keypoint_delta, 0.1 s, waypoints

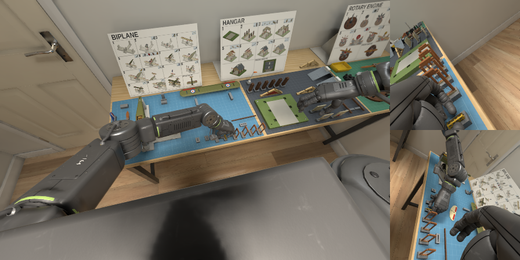R 383 379 275, 0 100 0, -95 0 30, 50, tips 13 8 104, 20 70 105, 5 70 105, -8 34 55, -18 33 50. L 144 613 286, 4 99 -14, -97 0 -22, 6, tips 14 -26 90, 15 -52 91, 5 -37 62, -8 -33 56, -18 -33 50. Base. Head -12 62. Camera 1424, 0 88 47, 100 0 0

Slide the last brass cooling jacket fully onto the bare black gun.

R500500499504501500495501503t500500500i500500500m501500500r500500499l500500500 L501500501502499499491499497t500496500i500505500m500500500r500500500l500500500 B500500500
